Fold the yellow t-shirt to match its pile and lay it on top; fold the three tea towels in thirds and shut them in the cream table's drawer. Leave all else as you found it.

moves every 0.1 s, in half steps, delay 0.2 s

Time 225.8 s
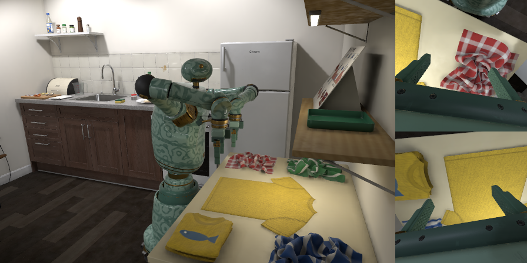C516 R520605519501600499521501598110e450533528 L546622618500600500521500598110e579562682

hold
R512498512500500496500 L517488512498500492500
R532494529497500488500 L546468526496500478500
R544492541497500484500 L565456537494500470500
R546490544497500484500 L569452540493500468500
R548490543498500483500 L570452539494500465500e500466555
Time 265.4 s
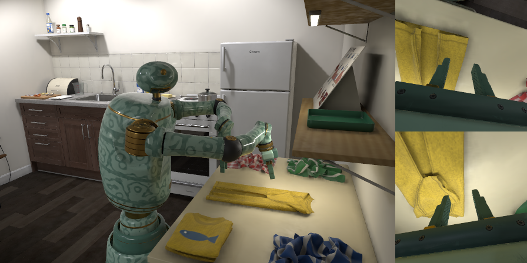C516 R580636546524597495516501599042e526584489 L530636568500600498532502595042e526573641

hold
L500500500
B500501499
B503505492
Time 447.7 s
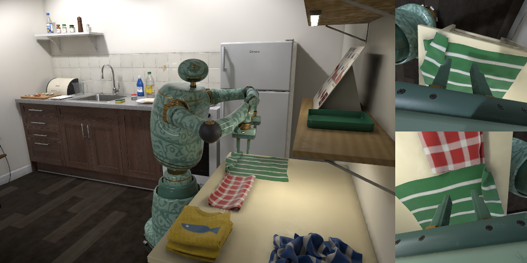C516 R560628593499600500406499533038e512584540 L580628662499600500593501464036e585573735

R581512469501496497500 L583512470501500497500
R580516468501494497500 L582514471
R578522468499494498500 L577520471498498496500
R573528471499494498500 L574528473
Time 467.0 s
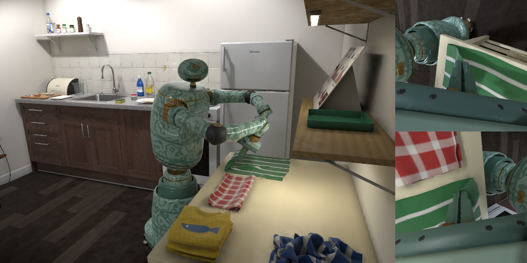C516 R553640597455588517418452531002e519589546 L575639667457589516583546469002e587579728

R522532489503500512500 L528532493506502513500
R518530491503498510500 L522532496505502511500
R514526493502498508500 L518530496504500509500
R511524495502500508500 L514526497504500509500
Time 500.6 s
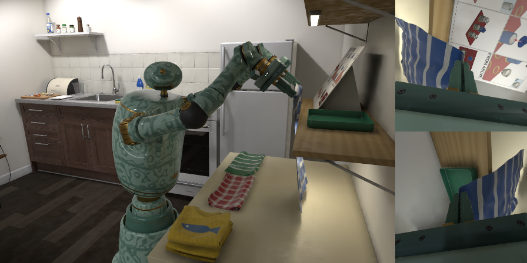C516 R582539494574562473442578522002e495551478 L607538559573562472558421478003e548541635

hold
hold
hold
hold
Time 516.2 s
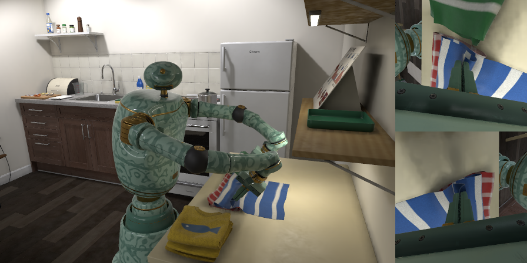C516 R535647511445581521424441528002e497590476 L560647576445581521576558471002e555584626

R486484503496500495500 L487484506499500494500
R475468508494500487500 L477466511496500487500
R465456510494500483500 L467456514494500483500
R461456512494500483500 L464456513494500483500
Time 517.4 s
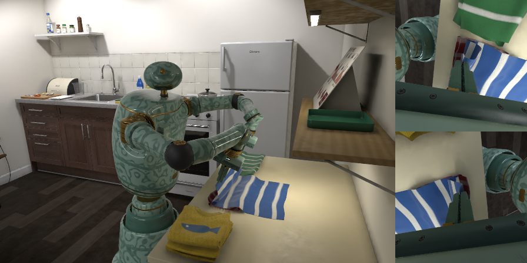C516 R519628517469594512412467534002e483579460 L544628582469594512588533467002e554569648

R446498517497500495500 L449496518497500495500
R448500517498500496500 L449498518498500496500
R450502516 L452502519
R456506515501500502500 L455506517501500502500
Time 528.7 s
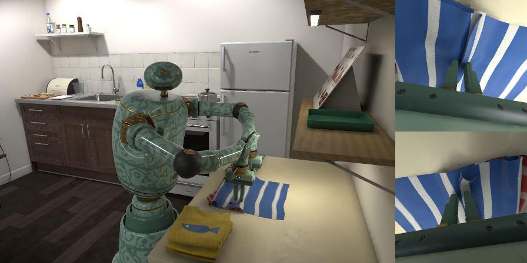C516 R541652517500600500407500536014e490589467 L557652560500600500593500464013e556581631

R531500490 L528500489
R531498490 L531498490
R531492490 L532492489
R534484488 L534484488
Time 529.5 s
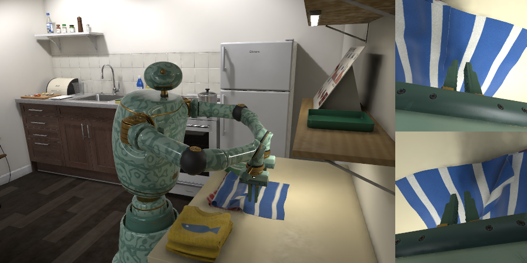C516 R556648511499600500407500536014e496588473 L573648554500600500593500464013e555581623

hold
R498500501
hold
hold
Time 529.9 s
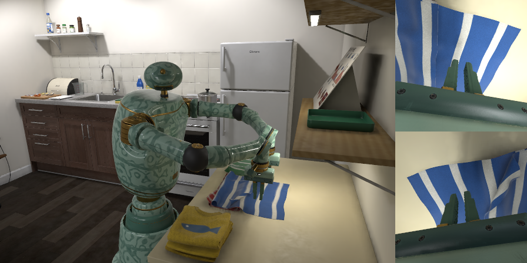C516 R559647510500600500407500536014e496587474 L575646553500600500593500464013e555580622

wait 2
R480492510500508500497 L520496510500500500505
R460488518500516500495 L544494521500500500510
R449486523500518500500 L554496525
R447490524500520500500 L556498524502500499506
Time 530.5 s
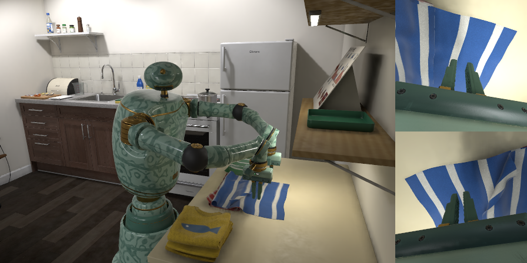C516 R555645512500600500409500541007e495586472 L579646555500600500593500464023e555580623

R445494525500522500500 L559500520
R444498523501522502493 L556500519499500498504
R444500523501524502500 L551506517499500498500
R444502523500524500500 L547510515501500497503
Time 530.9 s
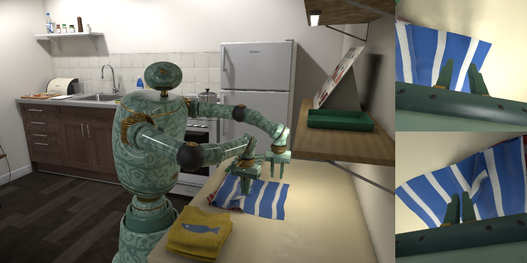C516 R544644517500600500416501554000e491583467 L592646559499600500593501464033e554582621

R446506522500522500500 L537510508
R450510520501522502500 L528508507
R452514521501522502500 L515504504
R458520518501518502500
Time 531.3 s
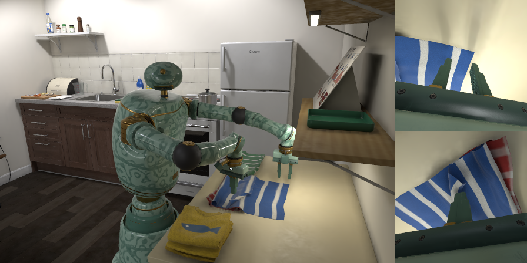C516 R533646522501600500426501568000e489582465 L600648561500600500593500464036e553584616

R472526511500512500500
R487528504500508500500 L498500501500500500500
R495526503
R498524501
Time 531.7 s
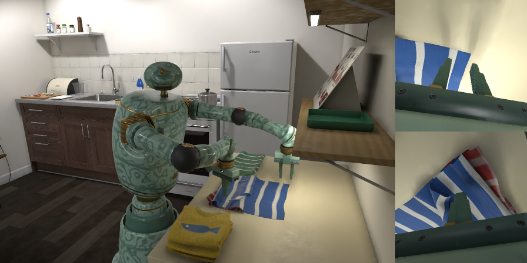C516 R527651525501600500434500575000e488584464 L601649562500600500593500464036e553585616

R504514494
R511504486
R515500481
R517500480
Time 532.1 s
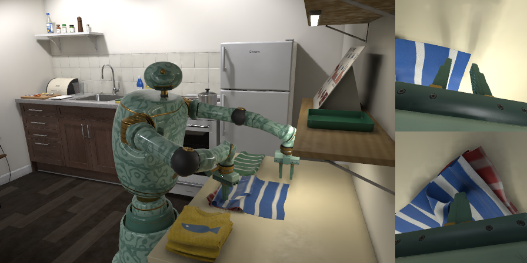C516 R528654523500600500434500575000e488587464 L601649562500600500593500464036e553585616

R519498480
R518496478
R518496478
R517498480
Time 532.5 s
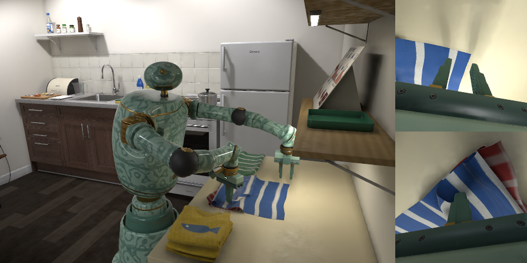C516 R532654519500600500434500575000e487587463 L601649562500600500593500464036e553585616

R517498480
R517498480
R519496480
R519496480
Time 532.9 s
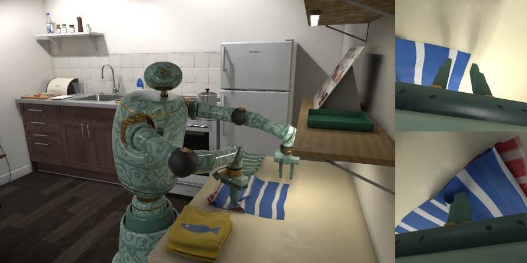C516 R536654514500600500434500575000e486587463 L601649562500600500593500464036e553585616

R516496479
R516498479
R519500480
R519500480
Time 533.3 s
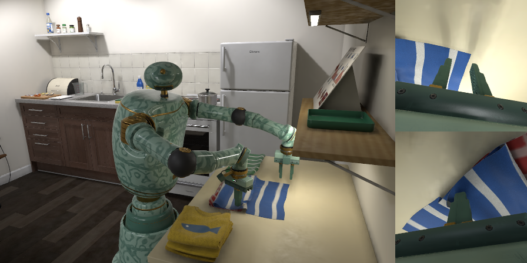C516 R540654510500600500434500575000e486587462 L601649562500600500593500464036e553585616

R517498480 L500498500
R517496480
R517490480
R519484480
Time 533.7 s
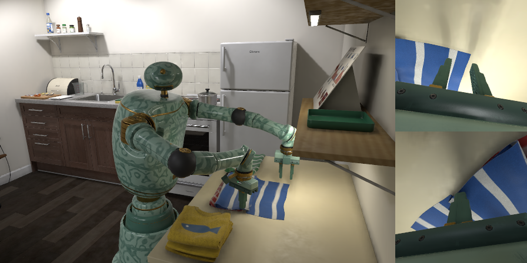C516 R543654505500600500434500575000e486587463 L601649562500600500593500464036e553585616

R520474477
R518470478
R511478486
hold
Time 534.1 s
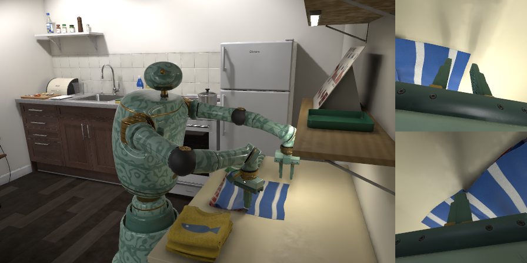C516 R548649500500600500434500575000e486584463 L601649562500600500593500464036e553585616

R500498500
hold
R504498500500498500510
R528492498500488500509 L498502501
R553486494500476500508 L500504500
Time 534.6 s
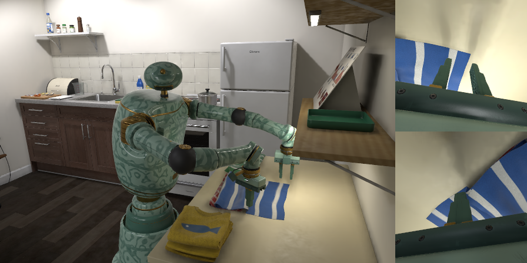C516 R548648500500600500434500575000e487584463 L601649562500600500593500464036e553585616

R567488492500468500500 L500506500
R568494489499466498518 L500506500
R572500487499466498500 L499504498
R571506485499468498508 L499504498
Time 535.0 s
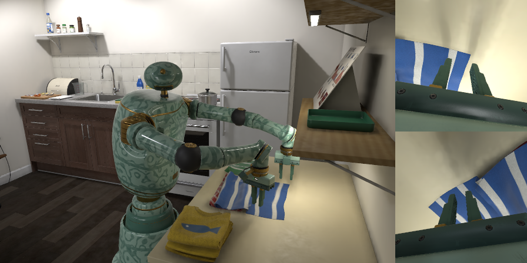C516 R559646498499600500421499562028e494585471 L601650562500600500593500464036e553585615

R563512487499470498500 L500504500
R549518487499474498500 L499506503
R531524491499480498500 L498504501
R518526496499488498500 L498504501
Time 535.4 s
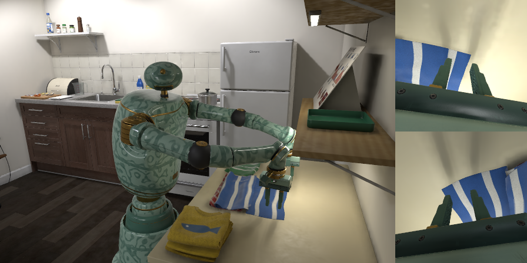C516 R572647495499600500411499545036e501587481 L601651561500600500593500464036e552586614

R510518497
hold
R500498500
R497498499499500498500
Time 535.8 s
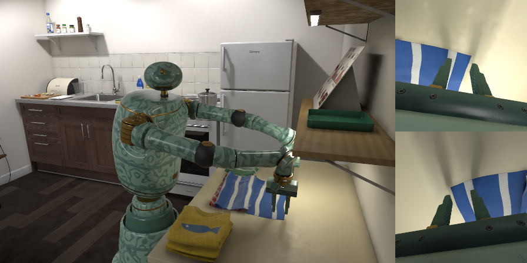C516 R577653494499600500407499535036e505590489 L601652561500600500593500464036e552587614

hold
hold
R501506502 L500508500
R501516502 L500516500
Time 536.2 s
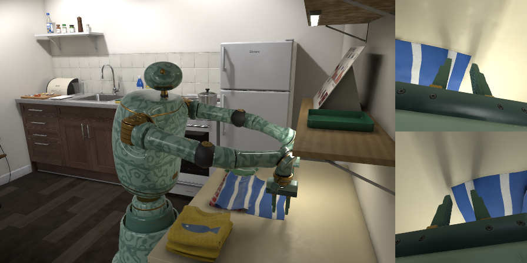C516 R577652494500600500407500536036e505590488 L601652561500600500593500464036e552587614

R498522501 L498522501
R497520499 L498520501
R498516501 L498516501
R500512500 L499512498
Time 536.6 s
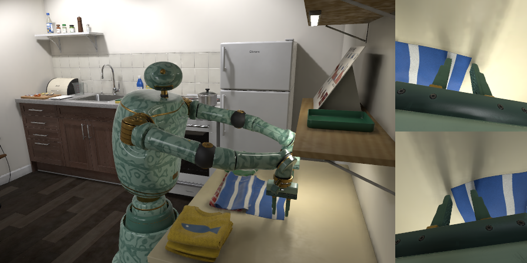C516 R577656494500600500407500536036e505592489 L601656562500600500593500464036e552589613

R500506500
hold
R500504500 L500504500
hold
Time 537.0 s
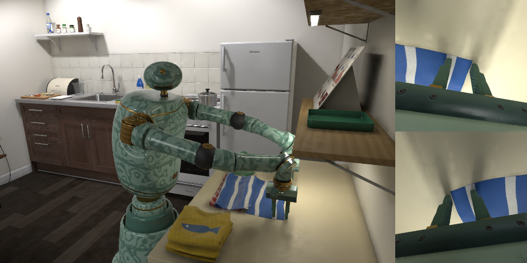C516 R577658494500600500407500535036e505592490 L601658561500600500593500464036e551590612

R500504500500500500494 L498504501500500500494
R498504501 L496504502e503494505
R495502503502500499495 L496504502500500500495
R493502504 L495504503
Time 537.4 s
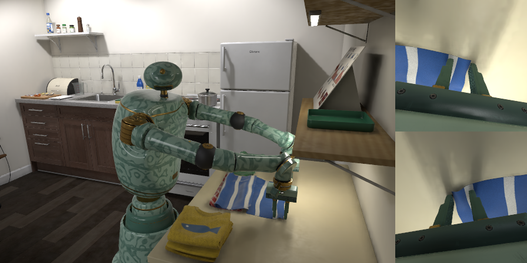C516 R577658494500600500407500536030e505592491 L601658561500600500593500464030e551589613

R494504501499500498495 L493504504500500500495
R492504502 L493504504
R493504504500500500495 L493504504500500500495
R493504504 L493504504
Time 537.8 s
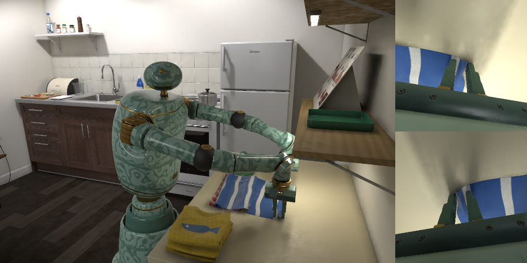C516 R575658494501600500406501535020e504593487 L600658562500600500593500464020e552589615

R494504501500500500495 L493504504500500500495
R492504502 L493504504
R492504502500500500497 L495504503500500500497
R492504502 L495504503
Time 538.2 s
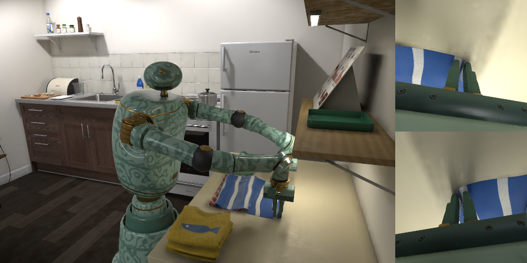C516 R574658495501600500406501535010e503593486 L598658562500600500593500464010e553588617

R494504501501500502504 L495504503500500500504
R495504503 L495504503
R496504502
hold
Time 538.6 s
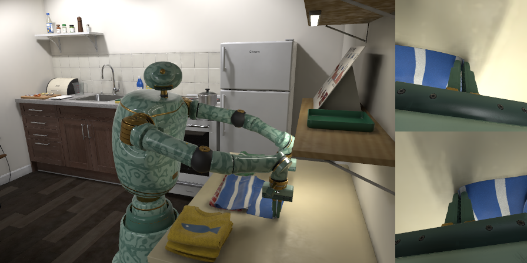C516 R573658495500600500406500535003e502593485 L597658563500600500593500464005e553588618

R497504499500500500495 L498504501500500500495
hold
hold
hold
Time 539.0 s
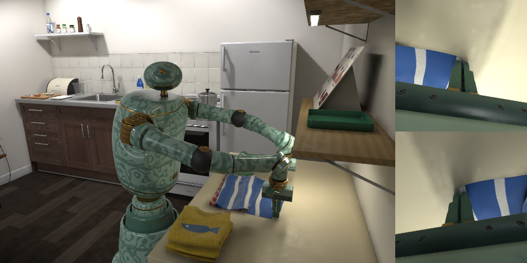C516 R573658495500600500406500535003e502593484 L597657563500600500593500464002e553588619

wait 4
R491486504 L491486504
R484468508499500498500 L481468507499500498500
R478456509497500495500e480472459 L474454511497500495500
R473456509496500493500 L466454512496500493500
R469458510498500492500 L460460513496500493500
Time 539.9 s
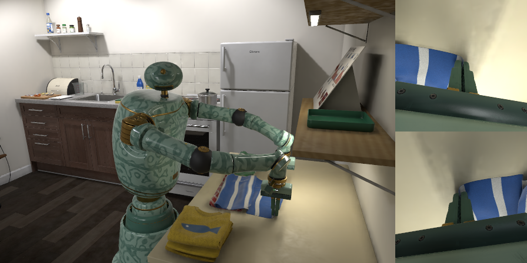C516 R571654496502600499406502535003e499590479 L595653564501600499593499464002e555584625

R466460512498500492500 L458462514496500493500
R464460513498500492500 L456462515498500492500
R464460513496500493500 L456460515498500492500
R468462511496500491500 L460462513496500493500
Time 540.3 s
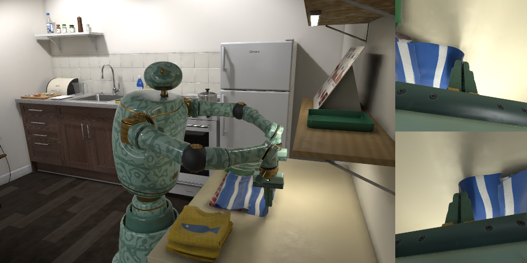C516 R565645499508600497407509535003e493585470 L587645567508600497593491464002e556578636

R470464512497500490500 L464464513496500491500
R470468512497500490500 L466466512496500491500
R471470510496500491500 L468468511497500490500
R475472508496500493500 L469472510498500492500
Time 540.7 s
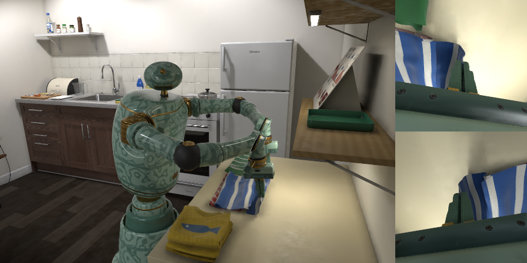C516 R558637501516599495408516535003e488581464 L579637570515599494592484465002e555573644

R478476509496500493500 L473474509496500493500
R481480507497500495500 L478480506497500495500
R485486505498500496500 L485484505498500496500
R491492504 L490492503499500498500
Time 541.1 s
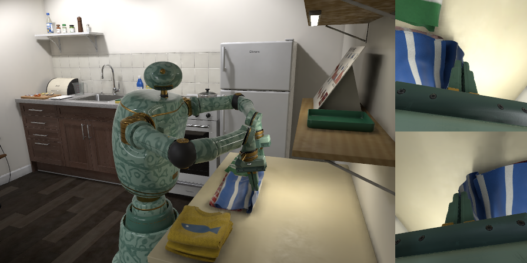C516 R553632503521597492409523534003e485578462 L573631572521597492591477465002e554570649

R496496502
hold
hold
L498498501
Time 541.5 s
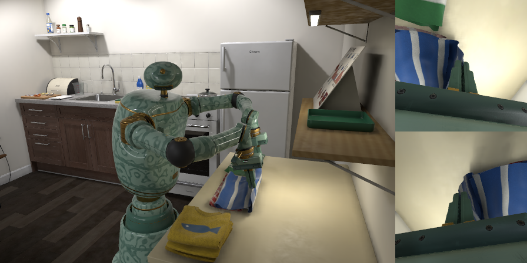C516 R552630504522597491409524534003e485577461 L571630572522597491591476465002e554569649

R502500499 L500498500
R506500499 L505498497 B498500500
R510498497 L509500496 B495500500
R512498497501500497500 L513498496 B492500500
R517498494 L518498496 B489500500
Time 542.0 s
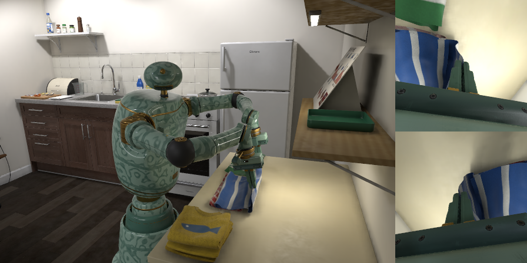C516 R552630504522597491409524534003e485577461 L572630572522597491591476465002e554569649

R521498492499500498500 L522498494e502496486 B488500501
R524498490 L524500490 B487500501
R527500491 L526498489499500498500 B485500500
R529500490 L527498491 B484500500
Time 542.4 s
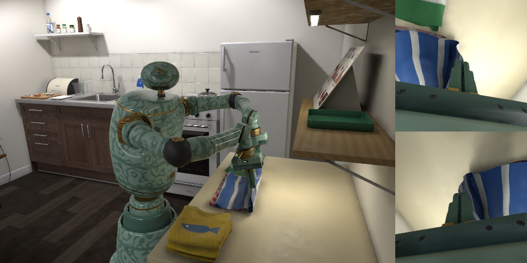C516 R552630504523597492409524534003e482578465 L572630572522597492591477465002e549569649

R526496489 L527496491 B485500500
R526498489 L527500491 B486500500
R524500490 L527500491 B486500500
R521500492 L522498491 B488500501
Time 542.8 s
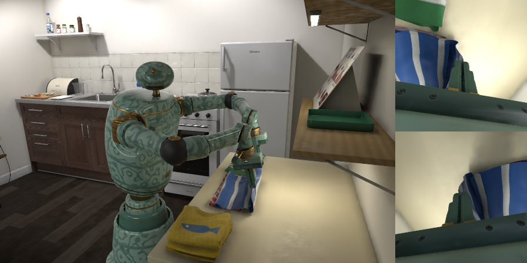C516 R552630504523597492409524534003e478579470 L571630572522597491591476466002e544570648

R518498496 L517498494 B490500501
R515498495 L513500496 B492501500
R511500495 L510500497 B494501500
L504498498
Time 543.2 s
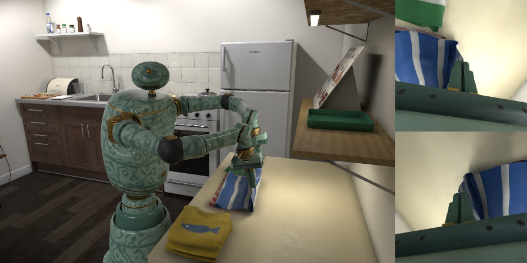C516 R552630504523597491409524534003e476579474 L571630573522597491591476466002e540571647

hold
hold
hold
hold
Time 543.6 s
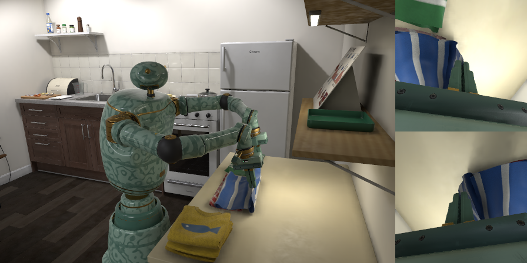C516 R552630504523597491409524534003e476579474 L572630573522597491591476466002e539571647

hold
hold
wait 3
R485508505497500495500 L485508505498500492500
R469516509496500487500 L470516508496500487500
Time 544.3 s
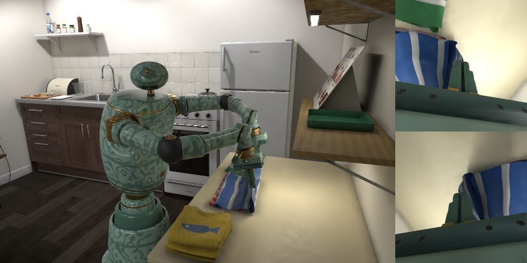C516 R552630504523597491409524534003e476579474 L572630573522597491591476466002e539571647

R461520512495500485500 L462520510494500483500
R461524512495500485500 L463522511494500483500
R465530510494500483500 L466528512494500483500
R468532511493500481500 L468532511493502481500
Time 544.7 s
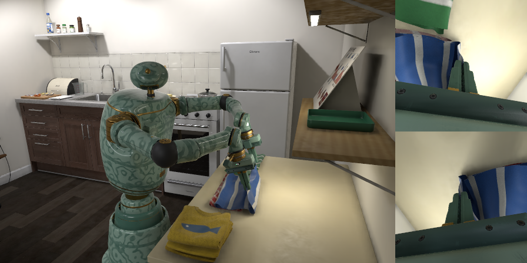C516 R545635506533594488412535533003e470582469 L565634575534593488587464467002e538573653

R468532511492500479500 L465532510493502481500
R468532511492500479500 L467532510493500481500
R469530510493500481500 L469530510493500481500
R469530510493500481500 L469530510493500481500
